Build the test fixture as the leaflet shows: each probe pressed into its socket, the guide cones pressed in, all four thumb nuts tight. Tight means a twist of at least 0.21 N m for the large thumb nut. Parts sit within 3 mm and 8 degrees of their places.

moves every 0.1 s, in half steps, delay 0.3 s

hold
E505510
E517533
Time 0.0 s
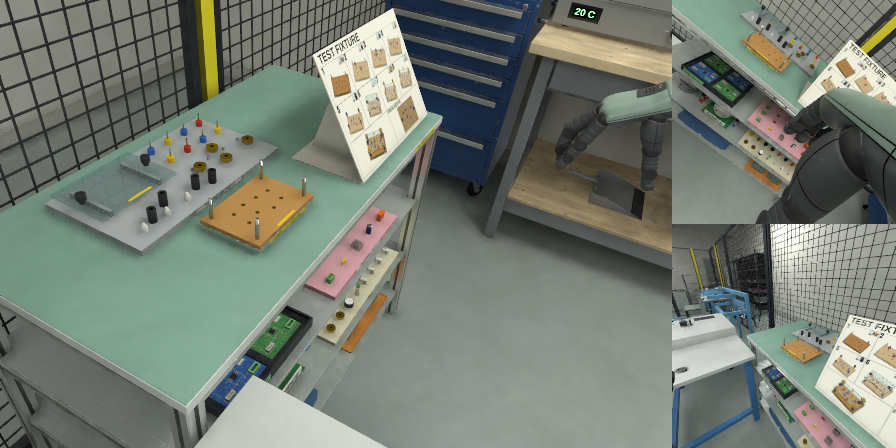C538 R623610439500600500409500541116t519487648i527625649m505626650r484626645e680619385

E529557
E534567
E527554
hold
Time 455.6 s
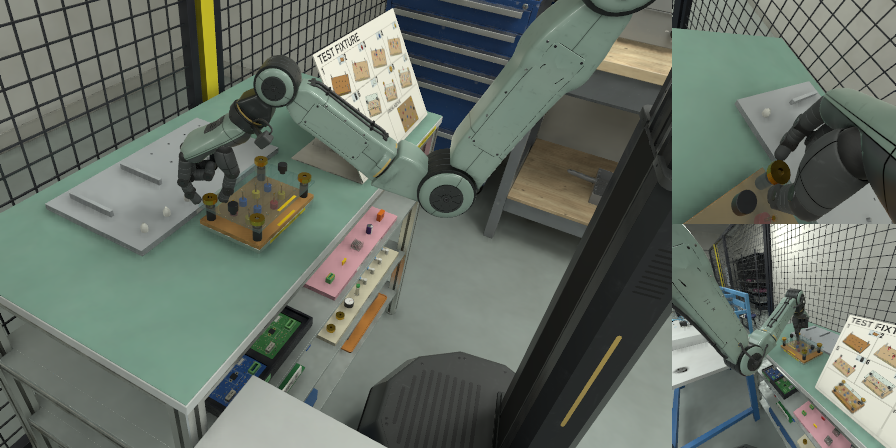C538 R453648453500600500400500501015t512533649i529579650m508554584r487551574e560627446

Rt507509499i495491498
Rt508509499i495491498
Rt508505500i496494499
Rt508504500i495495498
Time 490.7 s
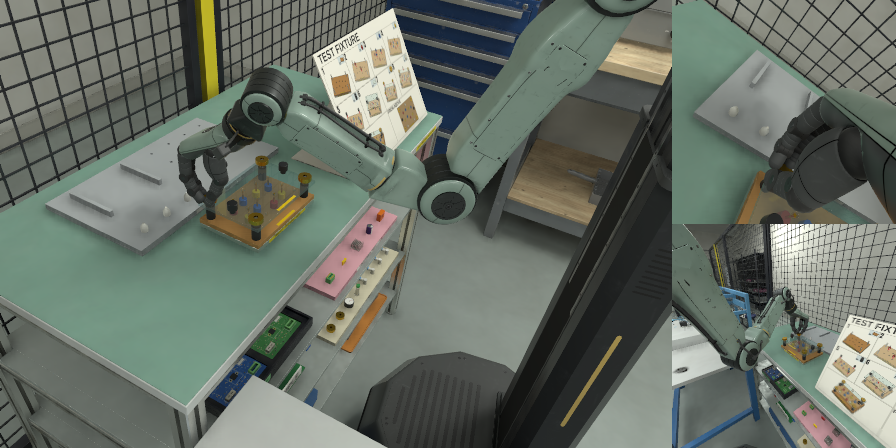C538 R452647452499600499414500551007t526545647i530564647m510577651r487551567e558626441

hold
Rt496519492i499494498m496476489
Rt499522491m495485494
hold
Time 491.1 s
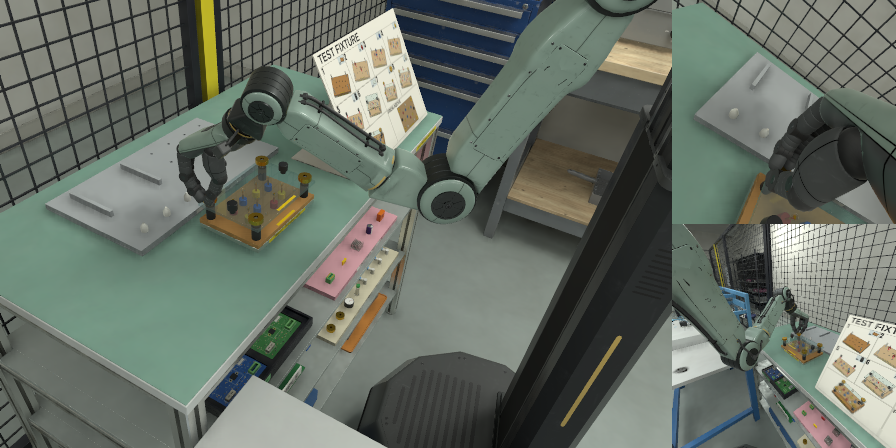C538 R451646452498600499414499551001t524547647i529562647m512572649r487551567e558626441

Rt500522491
Rt499515494i500498499m498488495r500500502
Rt498499499i501510502m499499498r500498506
Rt496483502i502518503m500509500r500497509
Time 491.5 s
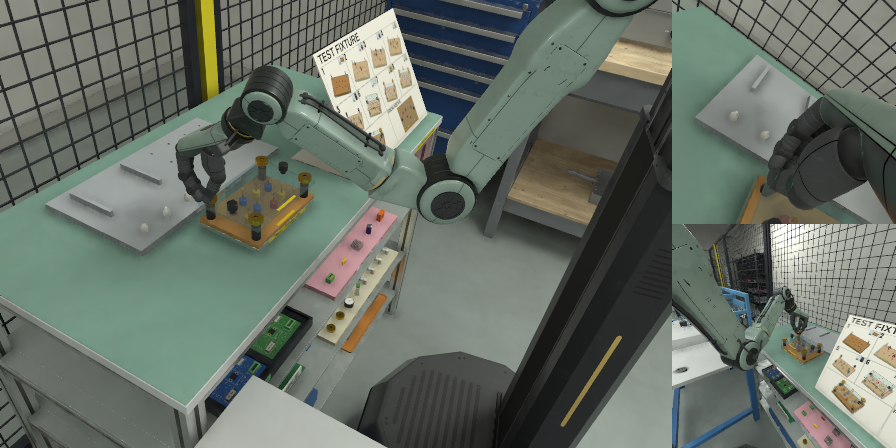C538 R451646451498600499414498551000t523548647i529561647m509572650r487552567e558626441

Rt496479502i501515502m500512500r500500508
Rt496478502i501514501m499512501r500499507
Rt499491501
R500500498t500499500i500505500m499501500
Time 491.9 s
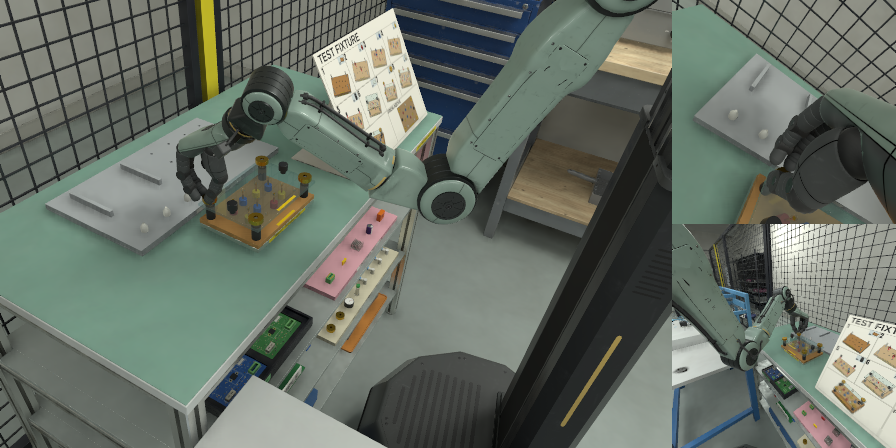C538 R451646452499600500414499551017t521540648i531574649m509577649r487549574e558626441

hold
hold
hold
R502484502502500498500
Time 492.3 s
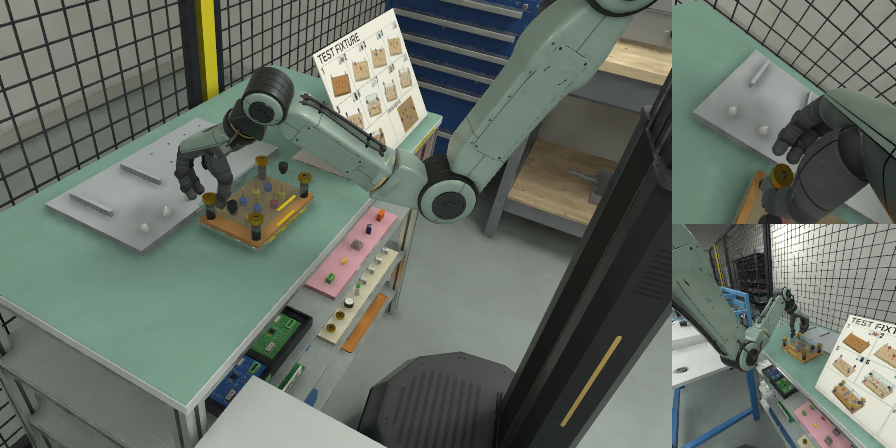C538 R452647452499600499414500551040t519527649i531584650m508586649r487548580e558626441

R509468504
R525464514500492498500
R543466525500480498500
R559476534500472500500
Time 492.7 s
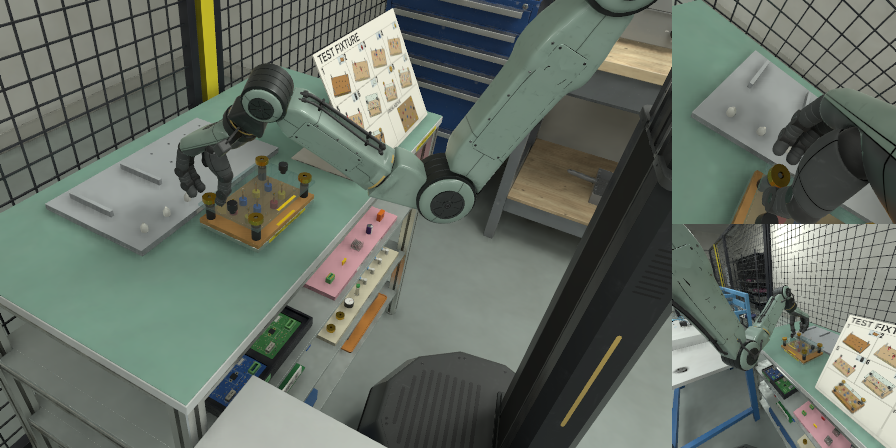C538 R452644452500600500414500551038t519527649i531584650m508585649r487548580e558626441

R568486539500470500500
R570490540500468500500
R570492538500468498500
R572492540500468498500
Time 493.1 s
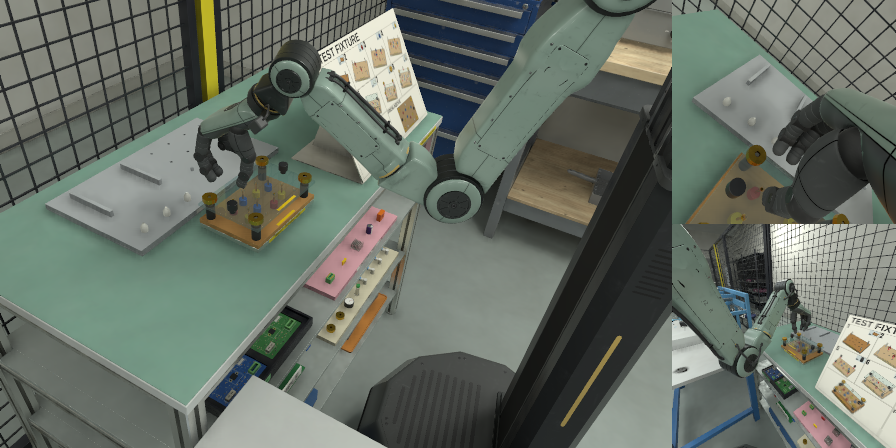C538 R463638458500600500407500537038t519527649i531584650m508585649r487548580e562628443

R570490540500468498500
R570490540500468498500
R568492539500468498500
R561494536500472498500
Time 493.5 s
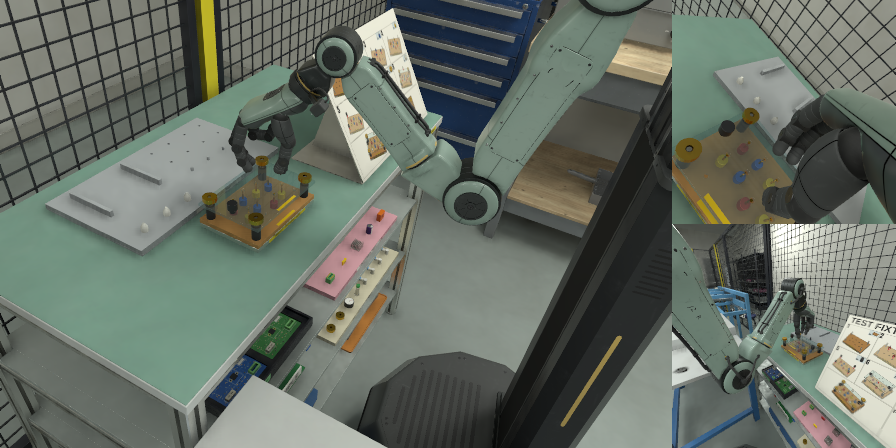C538 R479636467500600501401500512038t519527649i531584650m508585649r487548580e573631447

R550498530500478498500
R532510519500486498500
R516520509500492498500
R505514503
